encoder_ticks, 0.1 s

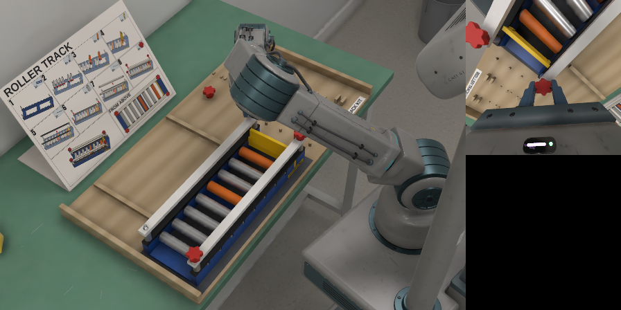R joints -50 51 -70 112 57 61 167, 526 9 941, 0 0 -100, 54 84 0, 31. Torso joints 539. Base. Camera -304 790 2088, 50 -42 -76, -68 -73 -4
1474,2633,1256,3322,2695,2740,3952,31,539,0,0,2048

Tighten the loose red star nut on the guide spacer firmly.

1473,2634,1254,3321,2696,2741,3960,1,539,0,0,2048
